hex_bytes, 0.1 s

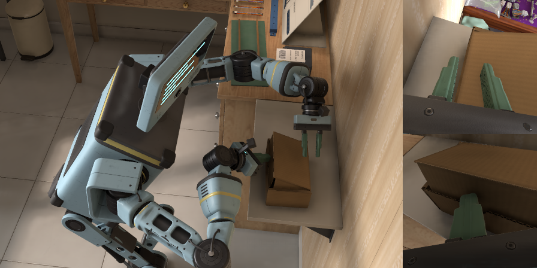R 219 1311 1105, 78 46 43, 49 0 -87, 0. L 358 1269 1089, -2 69 -72, -100 1 4, 30. Base. Camera 1417, 1 74 68, 100 -1 0

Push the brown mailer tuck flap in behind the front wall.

800800800800800800FFF7B090A7C68188177F2BA0800800800
